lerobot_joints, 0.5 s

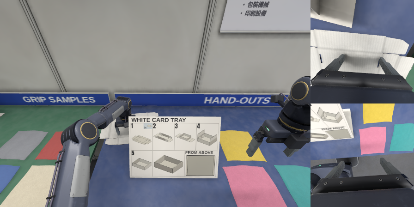R joints -6 -7 -13 96 -22 88 -7, 330 -360 1113, 0 0 -100, 0 -100 0, 110. L joints 3 72 18 40 -38 75 -156, 669 169 822, -1 0 -100, -14 99 0, 108. Torso joints 483. Base. Camera 60 -1 1510, 80 0 -61, 0 -100 0
{"right_j1.pos": -5.8, "right_j2.pos": -7.2, "right_j3.pos": -13.3, "right_j4.pos": 96.3, "right_j5.pos": -21.5, "right_j6.pos": 88.1, "right_j7.pos": -7.2, "right_grip.pos": 100, "left_j1.pos": 2.6, "left_j2.pos": 71.6, "left_j3.pos": 17.9, "left_j4.pos": 39.9, "left_j5.pos": -38.2, "left_j6.pos": 75.3, "left_j7.pos": -156.3, "left_grip.pos": 98, "t1.pos": 482.5, "forward.pos": 0.0, "left.pos": 0.0, "turn_left.pos": 0.0}

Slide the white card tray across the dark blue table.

{"right_j1.pos": -5.8, "right_j2.pos": -7.0, "right_j3.pos": -13.3, "right_j4.pos": 96.2, "right_j5.pos": -21.5, "right_j6.pos": 88.1, "right_j7.pos": -7.2, "right_grip.pos": 100, "left_j1.pos": 2.9, "left_j2.pos": 72.6, "left_j3.pos": 17.6, "left_j4.pos": 40.4, "left_j5.pos": -38.5, "left_j6.pos": 73.5, "left_j7.pos": -155.9, "left_grip.pos": 98, "t1.pos": 482.5, "forward.pos": 0.1, "left.pos": -0.1, "turn_left.pos": 0.0}
